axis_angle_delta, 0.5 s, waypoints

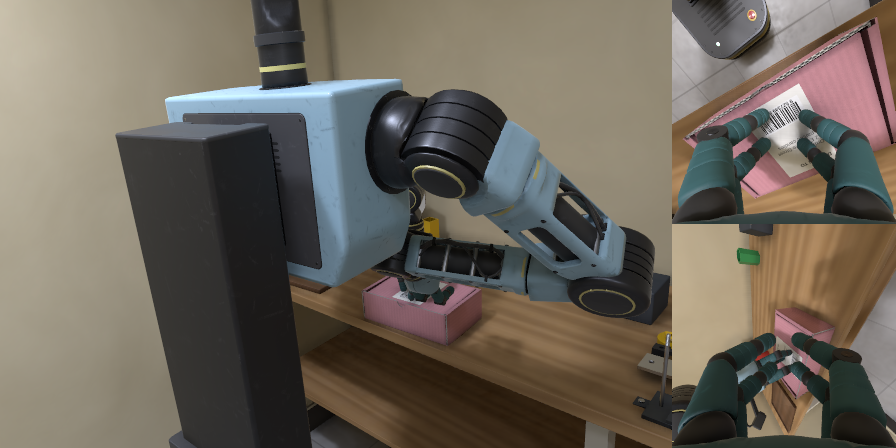R 365 -29 976, 81 13 -57, -56 -9 -82, 15, tips 18 -16 131, 19 16 131, -19 16 131, -19 -15 131. L 463 104 887, 2 0 -100, 54 84 1, 29, tips 18 23 131, 19 -23 131, -19 -23 131, -19 23 131. Base. Camera -438 -531 1410, 69 66 -31, 66 -74 -10

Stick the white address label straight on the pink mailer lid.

right position: 0.0 0.0 0.0; gripper: 1.5; thumb: 0.0 0.0 0.0; index: 0.0 0.0 0.0; middle: 0.0 0.0 0.0; ring: 0.0 0.0 0.0
left position: -2.1 5.8 5.4; rotation: -0.30 0.93 -0.22 0.4; gripper: 2.9; thumb: 0.1 0.0 0.0; index: 0.0 -0.1 0.0; middle: 0.0 -0.1 -0.1; ring: 0.0 0.0 0.0
base: 0.0 0.0 0.0
